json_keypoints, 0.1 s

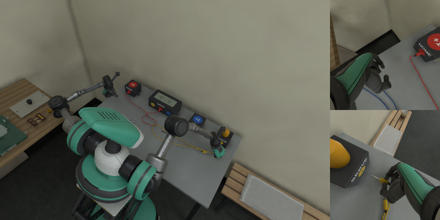R 590 -414 31, 27 32 -91, -2 -94 -34, 1, tips 18 35 106, 18 57 108, 6 46 61, -10 44 55, -22 42 50. L 502 415 125, 20 -35 -91, -6 -94 35, 12, tips 18 -28 107, 17 -67 108, 7 -43 74, -10 -40 66, -21 -39 60. Base. Camera -224 -430 1230, 58 32 -75, 55 -83 7
{"right": {"points": [557.9, -452.5, 139.9, 589.9, -403.9, 34.4, 589.5, -424.0, 27.2], "thumb": [17.9, 35.1, 105.6], "index": [18.4, 57.4, 107.9], "middle": [6.5, 45.6, 61.4], "ring": [-10.1, 43.7, 55.0], "little": [-22.1, 42.5, 50.0]}, "left": {"points": [477.4, 457.0, 235.1, 500.8, 400.1, 130.9, 502.7, 429.8, 119.9], "thumb": [17.6, -28.1, 106.6], "index": [17.5, -66.5, 107.6], "middle": [6.6, -43.3, 74.3], "ring": [-9.9, -40.4, 65.8], "little": [-21.4, -39.5, 59.7]}, "base": [0.0, 0.0, 0.000]}

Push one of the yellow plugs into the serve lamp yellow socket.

{"right": {"points": [558.8, -452.7, 140.2, 591.0, -404.8, 34.5, 590.7, -423.7, 27.8], "thumb": [19.0, 44.3, 100.6], "index": [20.5, 47.6, 102.2], "middle": [6.5, 45.5, 61.3], "ring": [-10.2, 44.0, 54.6], "little": [-21.6, 42.4, 50.1]}, "left": {"points": [477.1, 456.5, 235.3, 500.5, 399.6, 131.1, 502.4, 429.4, 120.1], "thumb": [17.7, -28.1, 106.6], "index": [17.7, -66.3, 108.3], "middle": [6.6, -43.3, 74.5], "little": [-21.1, -39.5, 59.8]}, "base": [0.0, -0.1, 0.000]}
